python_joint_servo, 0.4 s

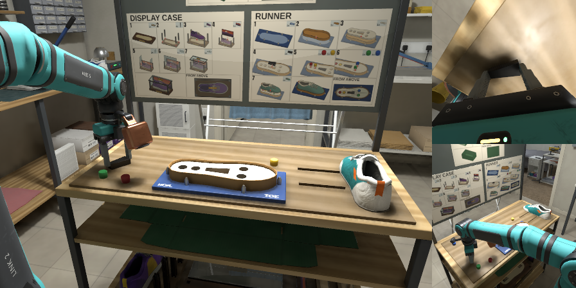R joints 11 -9 118 0 71 130, 542 -91 34, 0 0 -100, 64 -77 0, 64. Camera -355 -292 423, 92 -11 -37, -12 -99 -1
arm.servo_j([0.187, -0.151, 2.052, 0.002, 1.242, 2.260])
arm.gripper.move(0.064)

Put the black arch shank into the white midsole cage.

arm.servo_j([0.200, -0.165, 2.014, -0.001, 1.293, 2.271])
arm.gripper.move(0.054)
